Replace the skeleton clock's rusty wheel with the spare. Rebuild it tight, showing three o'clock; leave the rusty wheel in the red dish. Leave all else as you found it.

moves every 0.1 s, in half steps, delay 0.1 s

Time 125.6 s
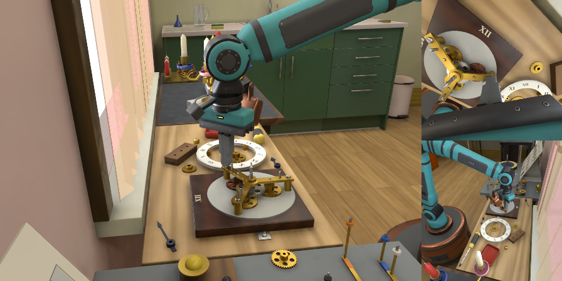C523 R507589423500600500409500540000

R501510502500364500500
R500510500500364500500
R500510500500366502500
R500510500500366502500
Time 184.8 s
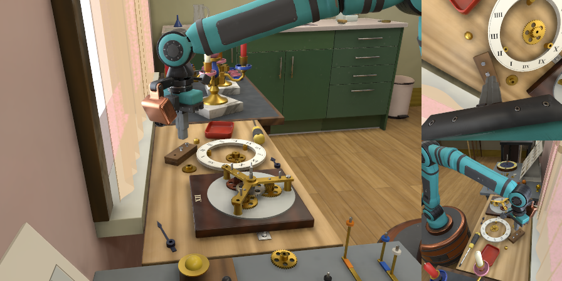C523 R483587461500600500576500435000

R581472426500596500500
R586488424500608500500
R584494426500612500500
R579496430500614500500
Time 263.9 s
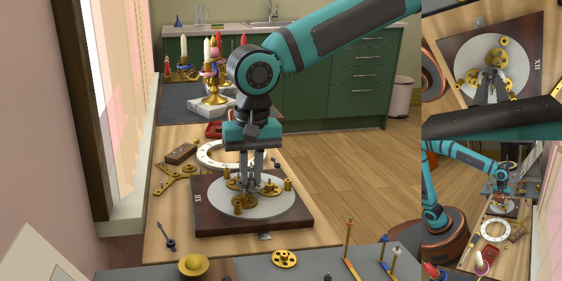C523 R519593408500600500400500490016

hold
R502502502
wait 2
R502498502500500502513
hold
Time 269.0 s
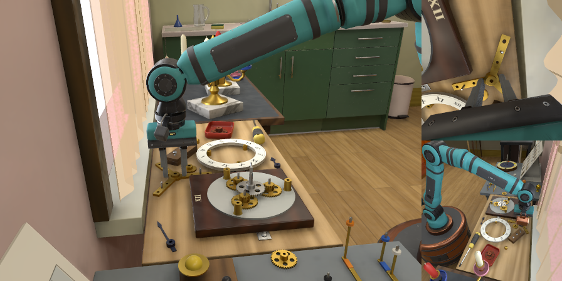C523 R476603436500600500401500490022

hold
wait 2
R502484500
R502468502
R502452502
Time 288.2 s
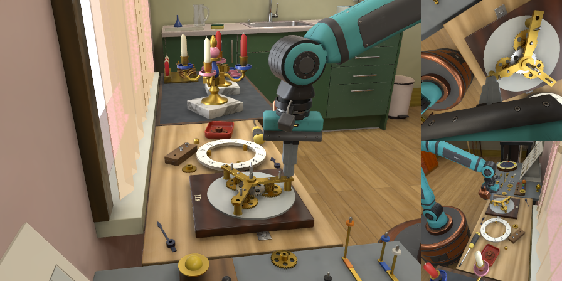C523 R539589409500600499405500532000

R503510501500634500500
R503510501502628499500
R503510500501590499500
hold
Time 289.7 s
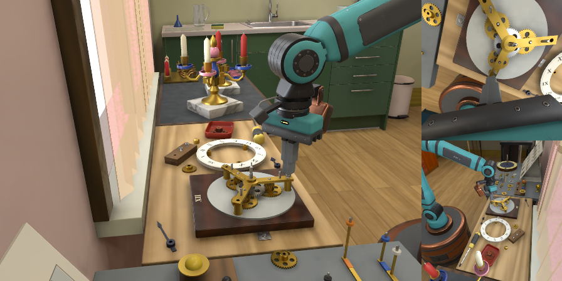C523 R539588410500600500417500556000

R501498502498368501500
R501498502500368500500
R502498500500368500500
R502498500500368502500
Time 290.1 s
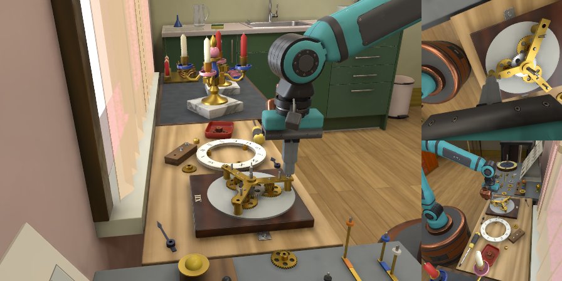C523 R539588410500600500403500478000

R502498501499368502500
R502496501499368502500
R503496500500368500500
R503498500500368500500
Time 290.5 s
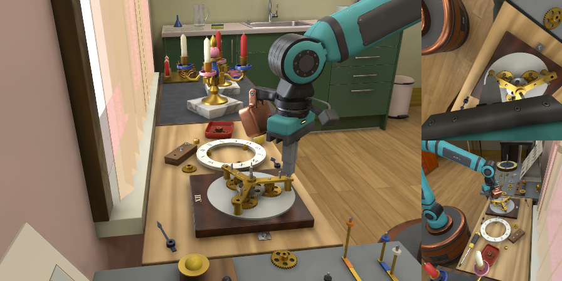C523 R539588410500600500450500413000

R503498501500368500500
R502498502500368500500
R502498502500368500500
R502498500500368500500
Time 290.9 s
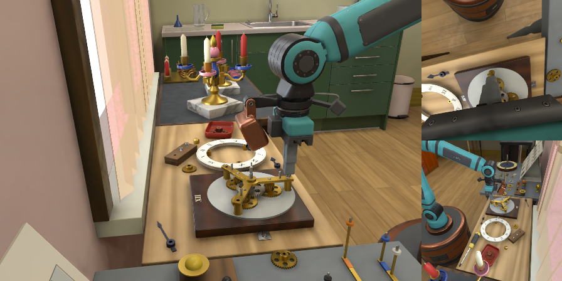C523 R539588410500600500520500402000

R502498501497368501500
R502498501497368500500
R501498501500368500500
R501498502500368500500
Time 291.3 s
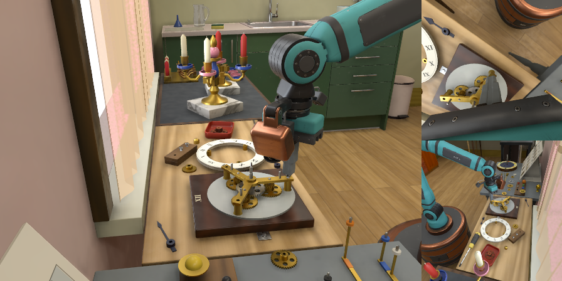C523 R539589410500600500590500457000

R502498499500368500500
R502498502500368500500
R502498500500368500500
R502496501500368500500
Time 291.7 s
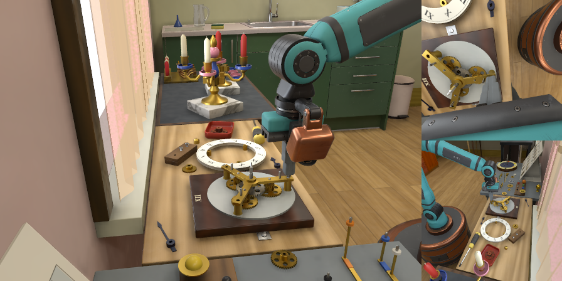C523 R539589410500600500593500537000

R502498501500368500500
R502498501500368500500
R501500502500376500500
R503506501500414500500
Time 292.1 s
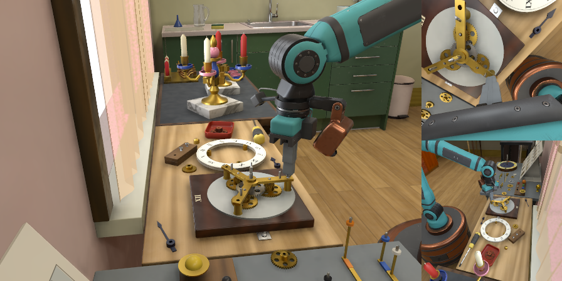C523 R539589410500600500536500593000

R502512501500464500500
R502512500500534500500
R502510500500588500500
R502510500500622500500
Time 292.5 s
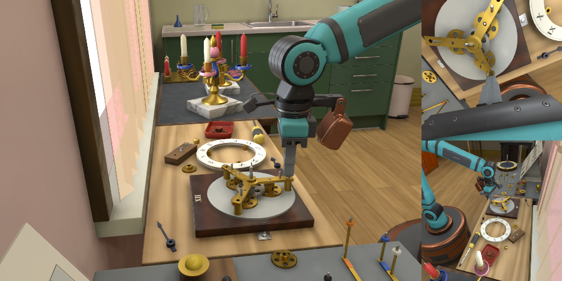C523 R539589410500600500516501599000

R502510499500632500500
R503510501499634498500
R503510500499636498500
R502510501500636500500
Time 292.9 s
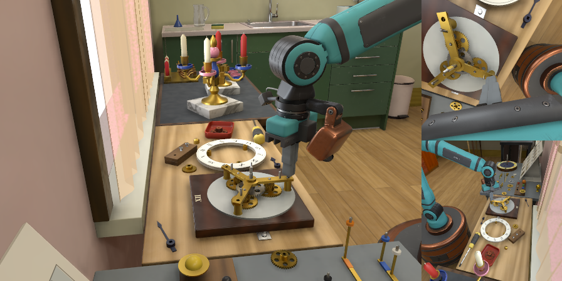C523 R539589410500600500586500552000

R502510501500636500500
R502510500500634500500
R502510500500634500500
R502510500500634500500
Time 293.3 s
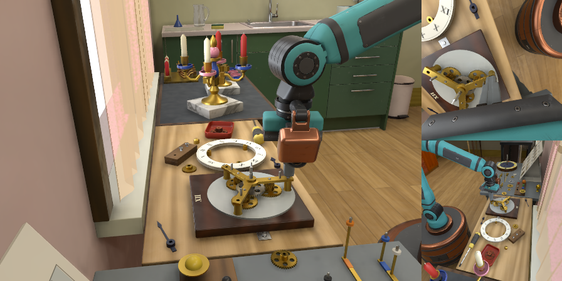C523 R539589410500600500598500482000

R503510501500634500500
R501510502500634500500
R501510501500634500500
R502510501502636501500
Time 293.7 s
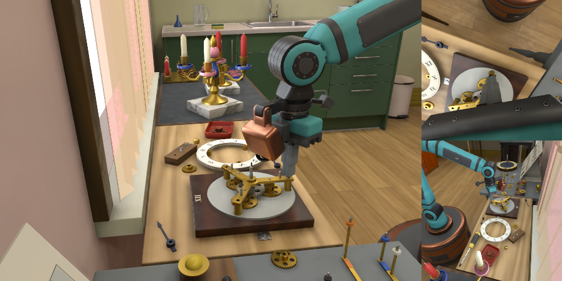C523 R539589410500600500554499416000

R502510501502636501500
R502510500502634500500
R502510502500634500500
R502510501500634500500
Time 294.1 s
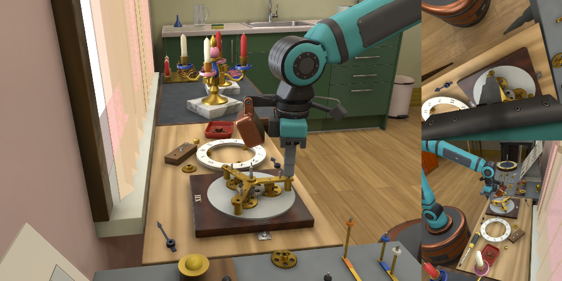C523 R539589409500600500465500406000

R503510501500636500500
R501510502502634499500
R502510501501634498500
R502510501501634498500
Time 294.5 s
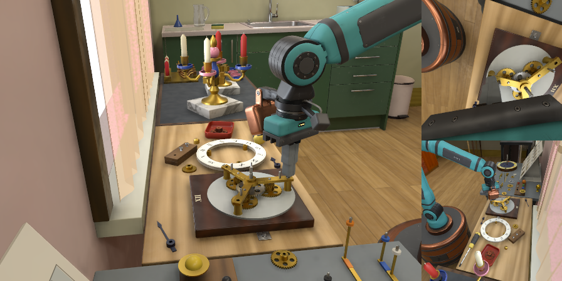C523 R539590409500600500408500462000

R502510501500636500500
R502510500500636500500
R502510502500634500500
R503510501500634500500
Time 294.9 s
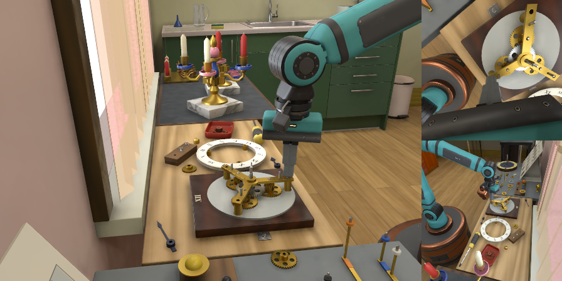C523 R539590410499600500409500542000

R503510501500626500500
R503510500500590500500
hold
R502510501499514497500
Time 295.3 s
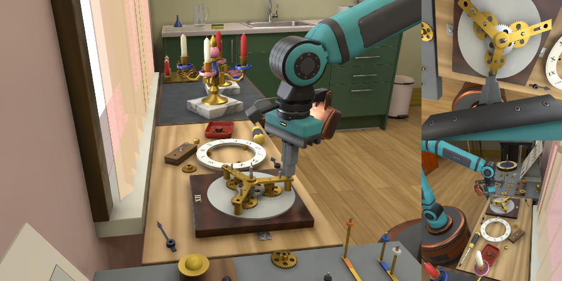C523 R539590410499600500452499588000

hold
hold
R502500501
R502492501500494500500
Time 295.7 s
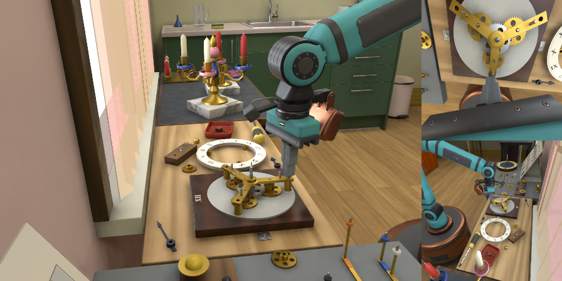C523 R539590410500600500457500590000

R502490501500456500500
R502490501499412502500
R503494499501380503500
R503496500502370501500
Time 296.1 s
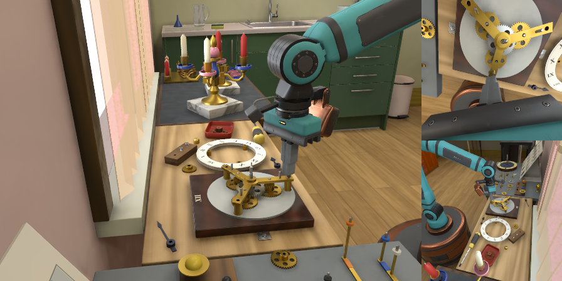C523 R539589410500600500430501572000

R503498500501368502500
R503498501500368500500
R502498501500368500500
R502498502500368500500
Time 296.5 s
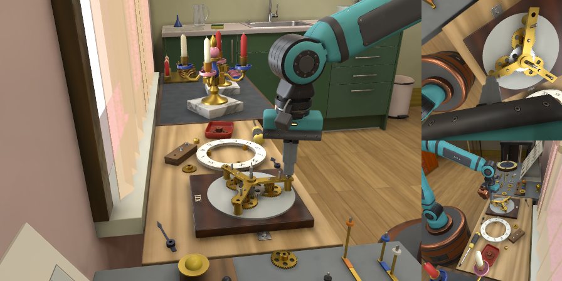C523 R539589410500600500400500498000

R502498500500368500500
R502498501500368500500
R502496501499368502500
R501498501499368501500
